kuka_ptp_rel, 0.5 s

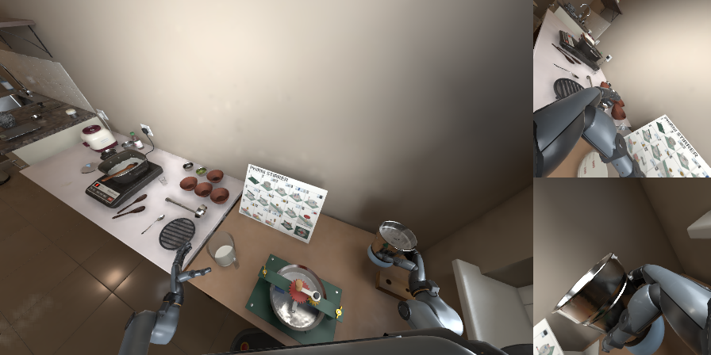R joints -41 32 0 99 43 16 73, 373 -485 232, 85 44 -29, 45 -89 -5, 89, tips 15 -10 122, 28 96 125, 6 93 125, -17 92 121. L joints -29 5 9 86 140 -40 -47, 410 239 186, 68 -73 -4, -73 -68 2, 96, tips 17 26 116, 30 -119 116, 6 -120 117, -19 -119 114. Torso joints 897. Base. Head -4 46. Camera 131 -6 893, 69 -5 -72, -7 -100 0

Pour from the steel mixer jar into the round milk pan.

R: PTP_REL {A1 17.43, A2 -14.16, A3 15.91, A4 -16.60, A5 0.75, A6 -5.72, A7 -9.59}
R: GRIP(73.5)
